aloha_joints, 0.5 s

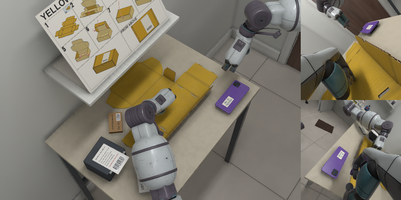R joints 128 57 -87 104 108 -68 -49, 720 -212 99, 14 -13 -98, 0 99 -13, 3, tips 24 25 136, 29 42 100, 8 54 93. L joints 87 30 -37 85 88 -72 -65, 856 74 22, 32 -26 -91, 7 97 -25, 0, tips 30 -54 100, 27 -54 151, 8 -54 93. Torso joints 284. Base. Camera 323 662 1338, 38 -37 -85, -75 -66 -5
[1.522, 0.528, -0.641, 1.491, 1.539, -1.253, -1.143, 0.00, 0.030, -0.054, 0.100, 0.027, -0.054, 0.151, 0.008, -0.054, 0.093, 2.226, 1.001, -1.517, 1.818, 1.888, -1.187, -0.852, 0.03, 0.024, 0.025, 0.136, 0.029, 0.042, 0.100, 0.008, 0.054, 0.093, 0.284, 0.000, 0.000, 0.000]

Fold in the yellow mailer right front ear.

[1.513, 0.526, -0.649, 1.473, 1.532, -1.252, -1.161, 0.00, 0.030, -0.055, 0.100, 0.029, -0.044, 0.147, 0.008, -0.054, 0.093, 2.225, 0.995, -1.518, 1.810, 1.889, -1.189, -0.854, 0.71, 0.021, -0.014, 0.152, 0.022, 0.129, 0.152, 0.008, 0.055, 0.093, 0.283, 0.000, 0.000, 0.000]
